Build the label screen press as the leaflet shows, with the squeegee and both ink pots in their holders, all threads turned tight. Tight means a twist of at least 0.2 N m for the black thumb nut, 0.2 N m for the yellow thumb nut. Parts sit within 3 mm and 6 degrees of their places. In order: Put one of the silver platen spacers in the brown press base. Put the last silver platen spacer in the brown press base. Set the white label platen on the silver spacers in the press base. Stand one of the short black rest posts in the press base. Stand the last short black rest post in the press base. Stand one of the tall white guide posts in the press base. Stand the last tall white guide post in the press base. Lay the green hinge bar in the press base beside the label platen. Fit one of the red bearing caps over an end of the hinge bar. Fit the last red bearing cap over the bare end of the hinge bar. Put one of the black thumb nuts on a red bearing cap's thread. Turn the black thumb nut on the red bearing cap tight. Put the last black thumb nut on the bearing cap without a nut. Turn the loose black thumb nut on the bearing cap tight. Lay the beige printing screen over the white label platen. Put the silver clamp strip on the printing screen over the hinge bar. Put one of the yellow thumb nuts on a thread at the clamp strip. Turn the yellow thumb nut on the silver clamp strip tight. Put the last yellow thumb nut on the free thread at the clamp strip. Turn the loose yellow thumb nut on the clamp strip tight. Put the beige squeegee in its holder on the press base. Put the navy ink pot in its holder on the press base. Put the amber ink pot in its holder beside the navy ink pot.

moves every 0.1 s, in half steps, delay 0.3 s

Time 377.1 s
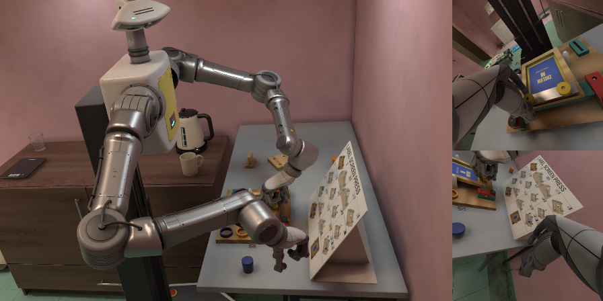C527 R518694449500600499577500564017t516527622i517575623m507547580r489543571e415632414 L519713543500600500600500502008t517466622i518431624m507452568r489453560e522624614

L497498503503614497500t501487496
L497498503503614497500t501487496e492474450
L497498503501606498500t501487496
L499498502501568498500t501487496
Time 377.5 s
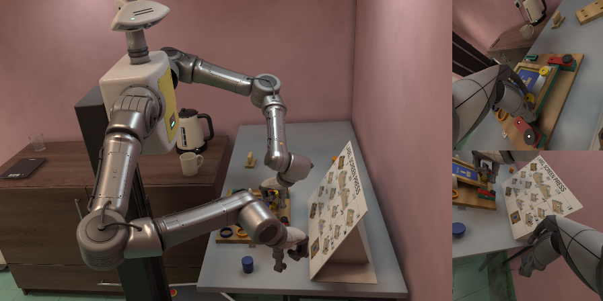C527 R518694449500600500577500564017t516527622i517575623m507547580r489543571e415632414 L519713543499600500566500425008t517466622i519431624m507452568r489453560e520621596

Lt501487496
Lt501489497i501512495
Lt500494498i500508497
L499498502t500495498i500506497
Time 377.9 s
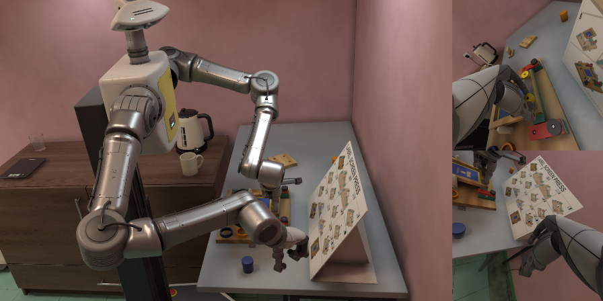C527 R518694449500600500577500564017t516527622i517575623m507547580r489543571e415632414 L518713543499600501501501400008t517465622i519431624m507452568r489453560e519617589

hold
L499498502498498499500t500497500i500504499
L499496502498492499500t500499500i500501500
L499492502500466500500t500501500i500500501
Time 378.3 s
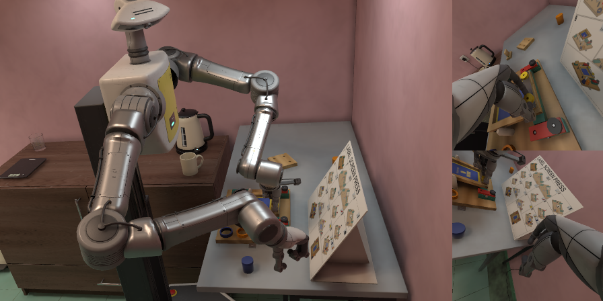C527 R518694449500600500577500564017t516527622i517575623m507547580r489543571e416632414 L519713543500600501500501400009t517466622i518430624m507452568r489453560e519616589

L499490502500426500500i500500499
L499492502498400499500t500501500i500500499e502518522
L500496503498392499500t500501500i500500499e505518532
L500498503500392500500t499504500i499496500
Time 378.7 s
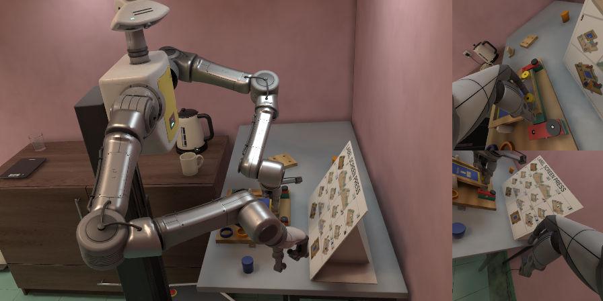C527 R518694449500600500577500564017t516527622i517575623m507547580r489543571e415632414 L519712543500600501511501401010t517467622i518429625m507452568r489453560e519617590

L499498504499392502500t499505500m500501504r500502504e510518562
L498498506497392500500i500498500m500501506r501503507
L499498504498392499500m500500506r501503507e510510593
L497498503498390499500m500500507r500501506
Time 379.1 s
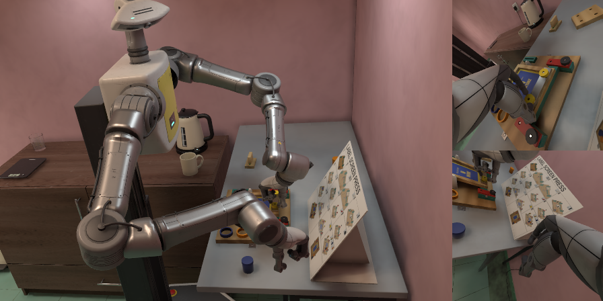C527 R518694449500600500577500564017t516527622i517575623m507547580r489543571e415632414 L519711542501600501578500438012t517469622i518428624m507452568r489453560e520621598

L495498503497390500500m500500506r500500504e503504605
L495498503496394499500
L496498505497400497500m500500502
L497498503497408497500r500500501e496484572
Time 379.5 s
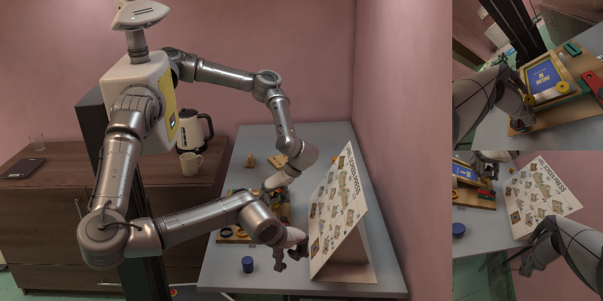C527 R518694449500600500577500564017t516527622i517575623m507547580r489543571e415632414 L519711543501600502599499515017t516473622i517426624m507453575r489457568e523623617

L496498502496420499500
L496498502496432499500
L496498502496440499500
L496500505496438499500e454582560
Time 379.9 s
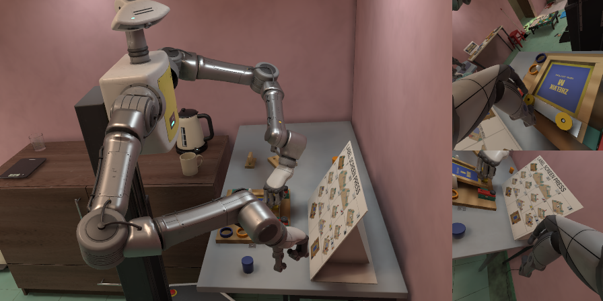C527 R518694449500600500577500564017t516527622i517575623m507547580r489543571e415632414 L519711543501600503561497579017t516473622i517426624m507453580r489456571e523621636

L496498505497428497500
L496498505498414496500
L496498505498400496500
L493498502498392496500
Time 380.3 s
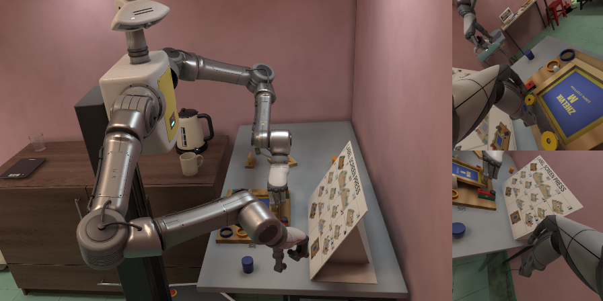C527 R518694449500600500577500564017t516527622i517575623m507547580r489543571e415632414 L520711543499600502516498599017t516473622i517426624m507453580r489457571e517628648

L493498499498390496500
L493500499499390494500
L493502499501390496500e418590401
L494504498501390496500
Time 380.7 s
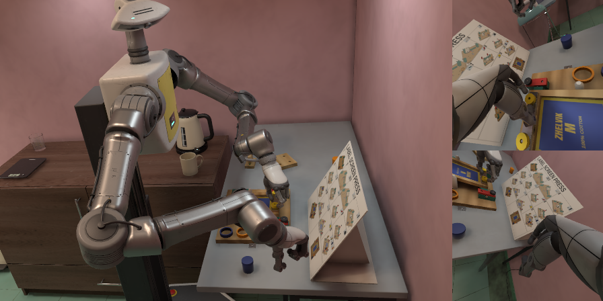C527 R518694449500600500577500564017t516527622i517575623m507547580r489543571e415632414 L519711544499600501448498585017t516473622i517426624m507453580r489457571e497658653

L497506497503390497500e433554372
L496504499503416497500
L496500499503460497500
hold
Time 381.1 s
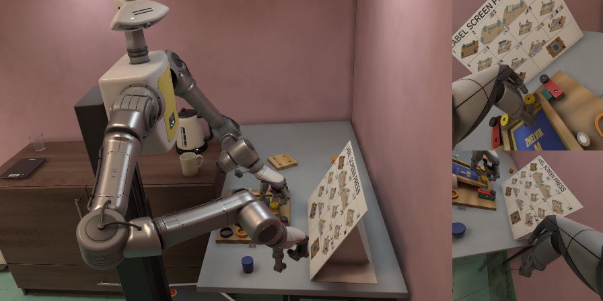C527 R518694449500600500577500564017t516527622i517575623m507547580r489543571e416632414 L519712544499600500402499518017t516473622i518426624m507453580r489457571e477679634

L497496503
hold
Lt500497500i500504500
Lt501493500i501507500
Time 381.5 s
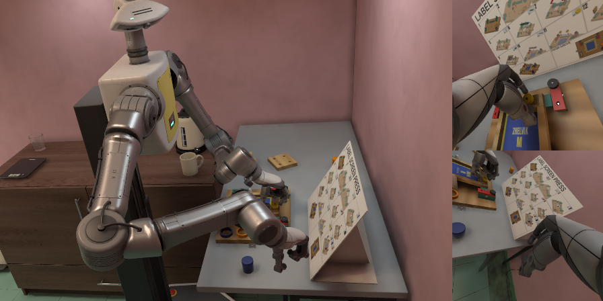C527 R518694449500600500577500564017t516527622i517575623m507547580r489543571e416632414 L519713543500600500402500480017t516473622i518426624m507453580r489457571e471683621

Li501505500
Lt501495500i500500499
Lt500498499i500504498
Lt500493498i501510496m500500498r500500498
